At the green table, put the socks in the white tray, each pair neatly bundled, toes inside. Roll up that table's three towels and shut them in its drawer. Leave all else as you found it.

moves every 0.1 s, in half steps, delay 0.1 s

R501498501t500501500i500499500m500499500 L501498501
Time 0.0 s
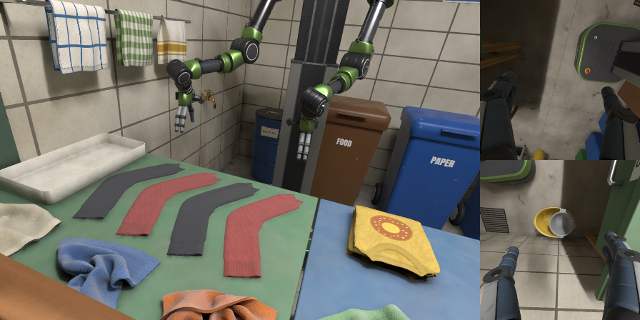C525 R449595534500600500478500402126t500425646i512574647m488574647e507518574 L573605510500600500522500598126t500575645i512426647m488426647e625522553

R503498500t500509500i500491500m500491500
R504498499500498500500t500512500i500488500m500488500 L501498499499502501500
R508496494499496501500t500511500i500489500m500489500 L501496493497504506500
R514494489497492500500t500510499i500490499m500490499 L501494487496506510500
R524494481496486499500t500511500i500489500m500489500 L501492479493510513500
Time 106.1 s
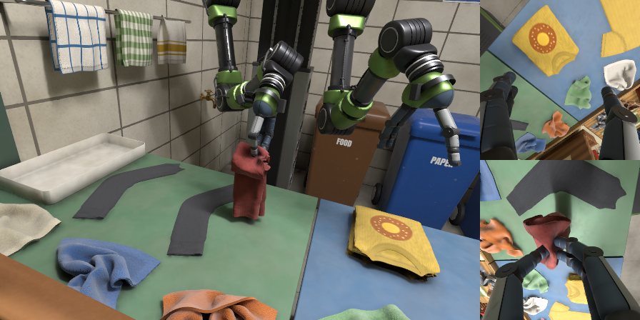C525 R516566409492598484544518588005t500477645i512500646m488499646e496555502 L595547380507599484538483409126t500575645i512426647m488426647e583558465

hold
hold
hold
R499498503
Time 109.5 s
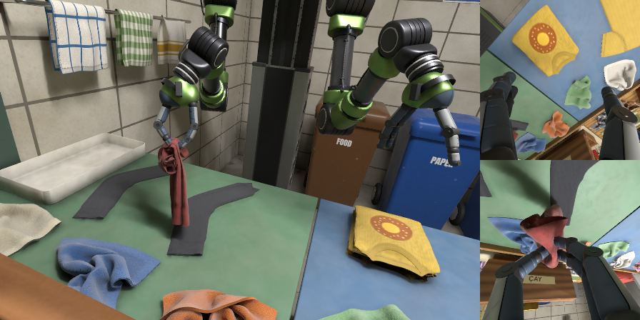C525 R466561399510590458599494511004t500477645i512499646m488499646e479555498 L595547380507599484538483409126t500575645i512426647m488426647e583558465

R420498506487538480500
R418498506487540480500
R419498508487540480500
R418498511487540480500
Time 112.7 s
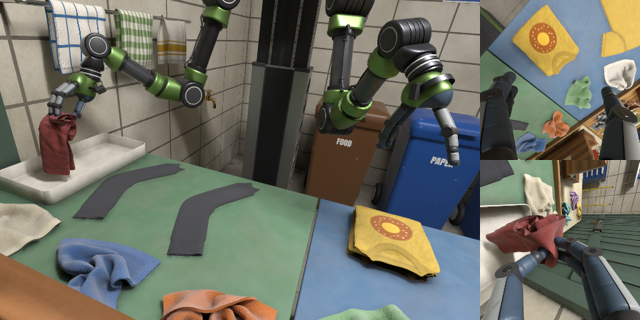C525 R373561439468547418484412456003t500478644i512499646m488498646e454557519 L595547380507598484538483409126t500575645i512426647m488426647e583558465

R500498504
hold
hold
hold
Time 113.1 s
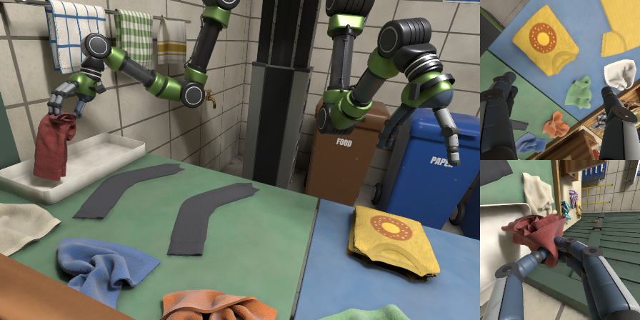C525 R373561440467547418483412456003t500478644i512499646m488498646e454557519 L595547380507598484538483409126t500575645i512426647m488426647e583558465

hold
R503498501
hold
hold
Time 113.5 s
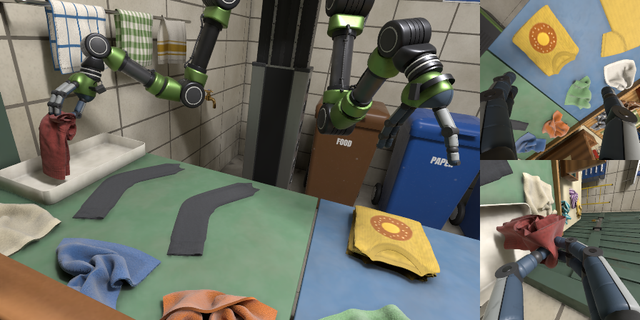C525 R373561439467547418483412456003t500478644i512499646m488498646e454557519 L595547380507598484538483409126t500575645i512426647m488426647e583558465

hold
hold
hold
hold
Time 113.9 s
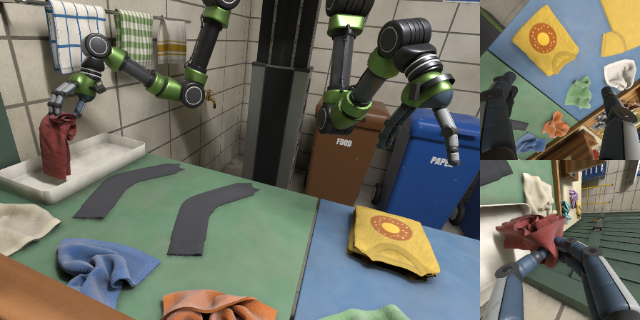C525 R373561439467547418483412456003t500478644i512499646m488498646e454557519 L595547380507598484538483409126t500575645i512426647m488426647e583558465

hold
hold
R503498505
R504498507
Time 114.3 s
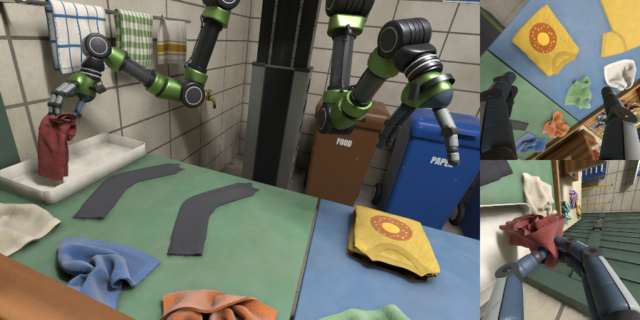C525 R373561439467547418483412456003t500478644i512499646m488498646e454557519 L595547380507598484538483409126t500575645i512426647m488426647e583558465

R507498514
R509500522
R513500534
R516500544
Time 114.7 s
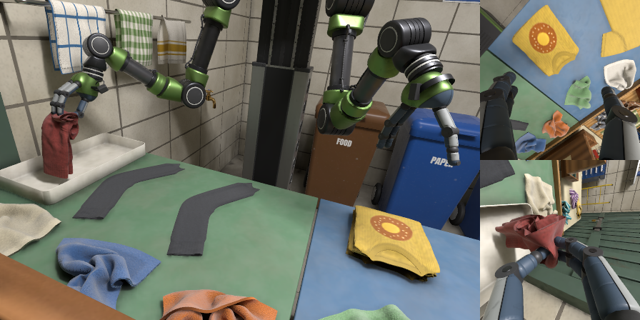C525 R375561442467547418483412456003t500478644i512499646m488498646e456558520 L595547380507598484538483409126t500575645i512426647m488426647e583558465

R519500551
R521504554499500498500
R518504552
R516510548
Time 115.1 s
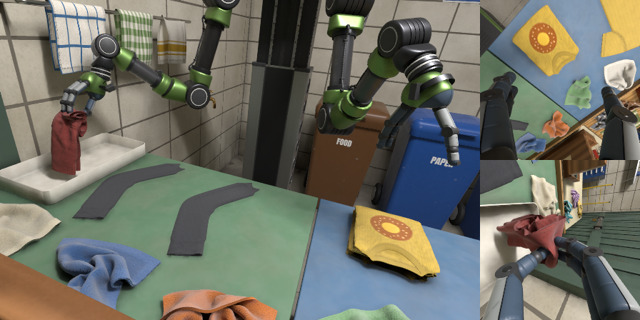C525 R378562450467547418483412457003t500478644i512499646m488498646e461560525 L595547380507598484538483409126t500575645i512426647m488426647e583558465

R511520539502500499500
R507532530505500497500
R500538513510500497500
R495540496512500496500
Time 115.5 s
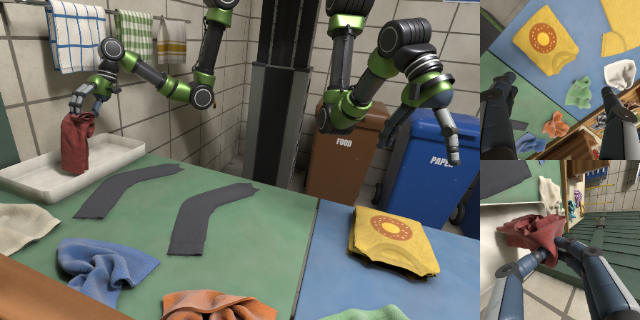C525 R379566456468549419482413455003t500478644i512499646m488498646e463561527 L595547380507598484538483409126t500575645i512426647m488426647e583558465

R489538474513500495500
R482534457515500494500
R480532447515500494500
R480532447517500494500
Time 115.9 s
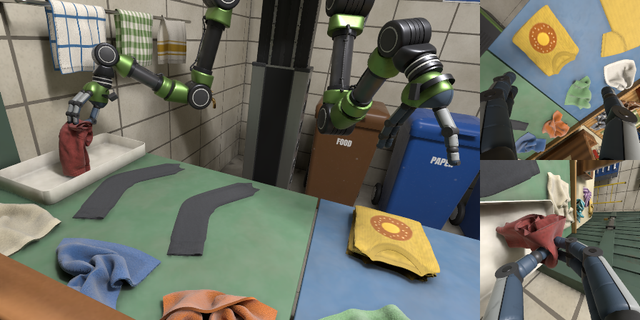C525 R376572450470556423480417448003t500478644i512499646m488498646e459559523 L595547380507598484538483409126t500575645i512426647m488426647e583558465

R481534449515500494500
R482534453517500494500
R483534455517500494500
R483534455517500494500
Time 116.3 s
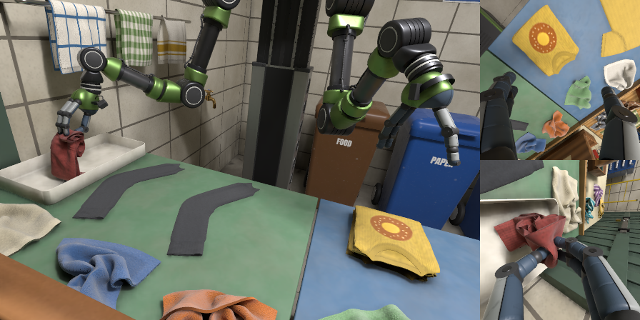C525 R373579442472564428477423440003t500478644i512499646m488498646e453557517 L595547380507598484538483409126t500575645i512426647m488426647e583558465

R483536455517502494500
R483536455517500494500
R484536456517500494500
R484536456517500494500
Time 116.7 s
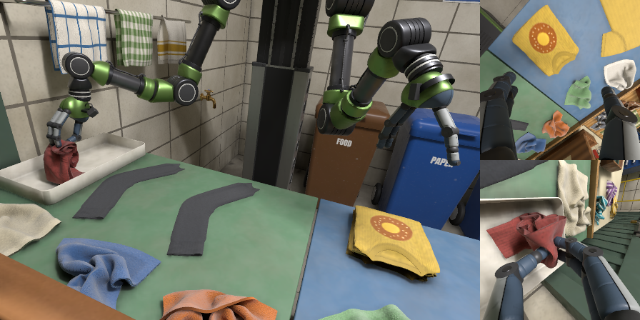C525 R370585434474571435474430434003t500478644i512499645m488498646e447553510 L595547380507598484538483409126t500575645i512426647m488426647e583558465

R483536459515500494500
R486536460515500494500
R486532464513500495500
R489528470512500496500
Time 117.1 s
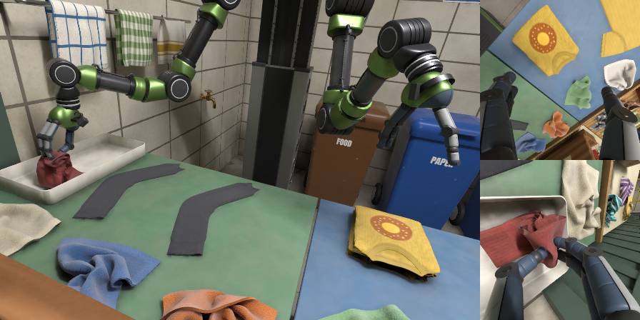C525 R368591428477578441472437428003t500478644i512499645m488498646e441548503 L595547380507598484538483409126t500575645i512426647m488426647e583558465

R493522477509500495500
R494516485
R497510490504502498500
hold
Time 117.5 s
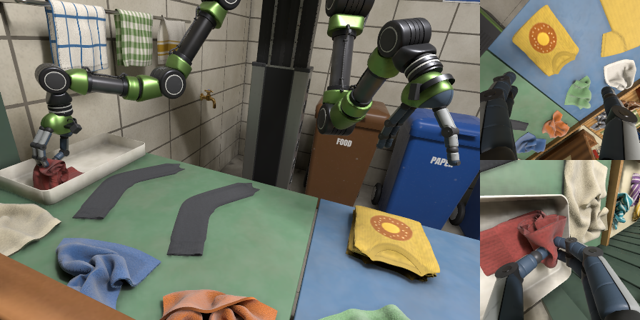C525 R366595424478580444470440425003t500478644i512499645m488498646e438545499 L595547380507598484538483409126t500575645i512426647m488426647e583558465

R499500498
hold
hold
hold
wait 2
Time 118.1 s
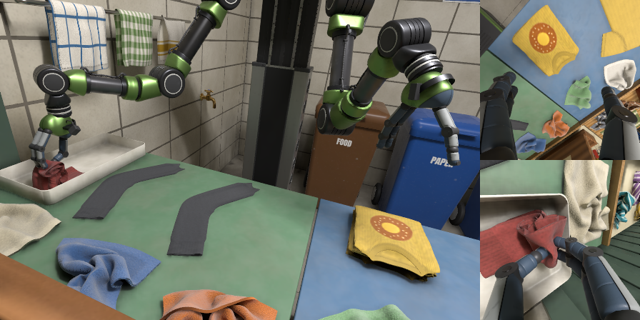C525 R366595424478580445470441425003t500478644i512499645m488498646e438544498 L595547380507598484538483409126t500575645i512426647m488426647e583558465

R503498505
R505500509496500502500
R508500520491500505500
R512500532483500506500
R516502544480500508500
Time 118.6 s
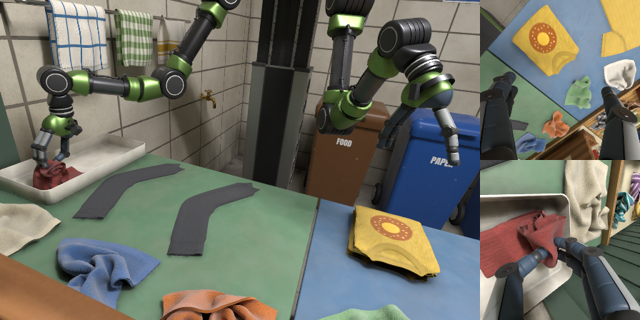C525 R367595426477578442471437428003t500478644i512499645m488498646e441547502 L595547380507598484538483409126t500575645i512426647m488426647e583558465

R517502550478500509500
R519504549476500510500
R517508550478500509500
R519514549478500509500
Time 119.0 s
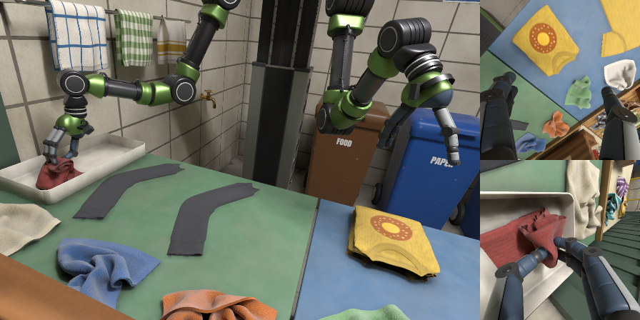C525 R369596434473569433475427436003t500478644i512499645m488498646e449554512 L595547381507598484538483409126t500575645i512426647m488426647e583558465

R516520548480500508500
R516526544481500507500
R514530540483500506500
R510534533487500505500
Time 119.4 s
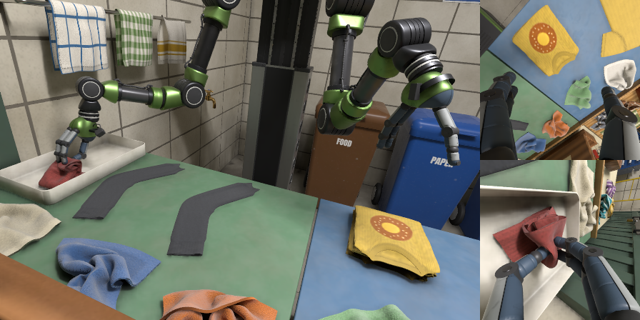C525 R372600440470560426478420444003t500478644i512499646m488498646e457558519 L595547380507598484538483409126t500575645i512426647m488426647e583558465

R508534528490500503500
R506530520495500503500
R504520512496500502500
hold
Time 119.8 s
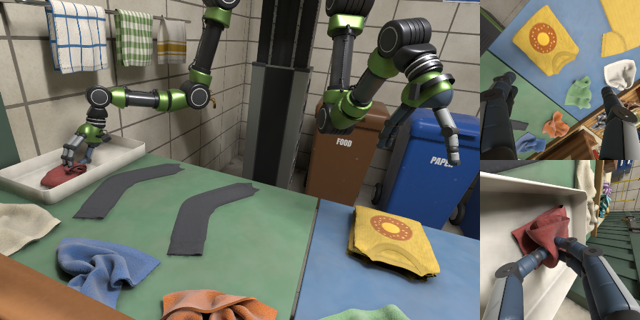C525 R372605444469556423479417448003t500478644i512499646m488498646e460559522 L595547380507598484538483409126t500575645i512426647m488426647e583558465

hold
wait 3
Rt500507498i500497498m500498498
Rt500503499i500510500m500511500
Rt500499501i500521501m500522501
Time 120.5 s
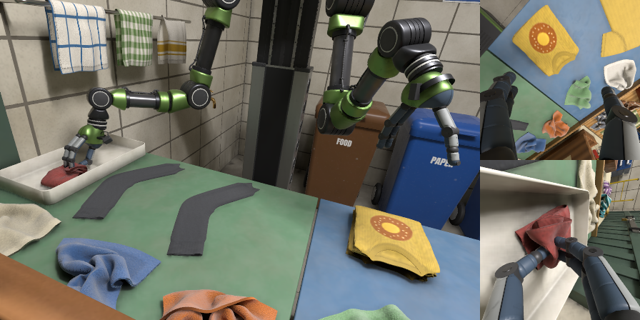C525 R373605444469556423479417448004t500478644i512500646m488499646e460559523 L595547380507598484538483409126t500575645i512426647m488426647e583558465

Rt500497501i500522501m500523501
Ri500519500m500518500
Ri500509500m500508500
Ri500503500
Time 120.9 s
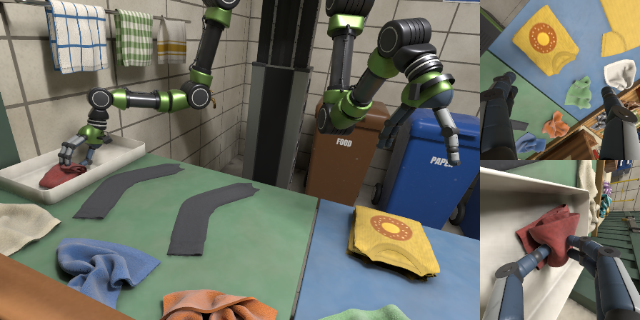C525 R373605444469556423479417448029t500476645i512522646m488522646e460559523 L595547380507598484538483409126t500575645i512426647m488426647e583558465

hold
Ri500499500
hold
R503496505
R506494511
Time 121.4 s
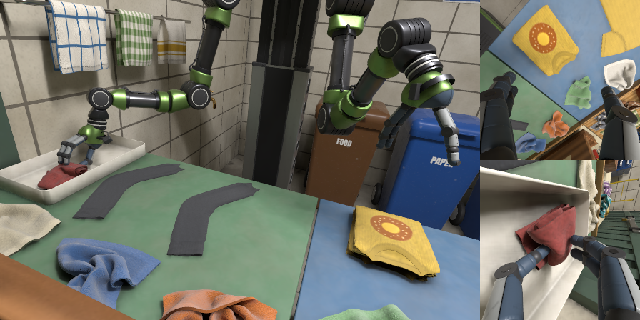C525 R373605444469556423479417448030t500476645i512523646m488523646e460560523 L595547380507598484538483409126t500575645i512426647m488426647e583558465

R509484522502500499500
R515472533505500497500
R520460539510500497500
R522450538513500495500
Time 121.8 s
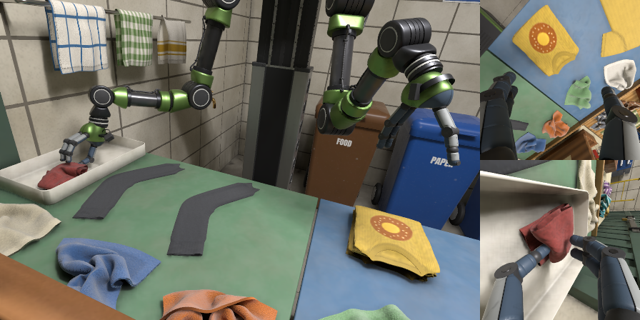C525 R374603448470557424479418447030t500476645i512523646m488523646e462560524 L595547380507598484538483409126t500575645i512426647m488426647e583558465

R524444533515500494500
R524440526515500494500
R529442517514500493500
R531442509512500494500
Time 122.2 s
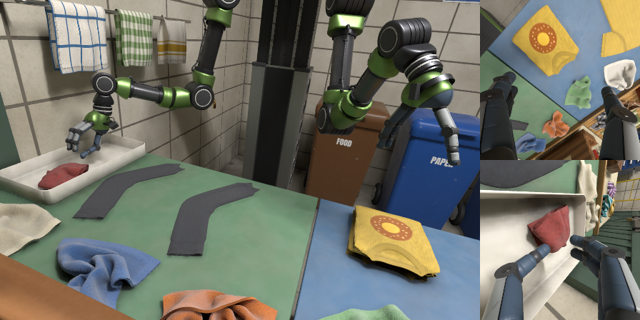C525 R378594453471564429477423440030t500476645i512523646m488523646e463560525 L595547380507598484538483409126t500575645i512426647m488426647e583558465

R530450502511500494500
R525462501
R516478501
R509488500
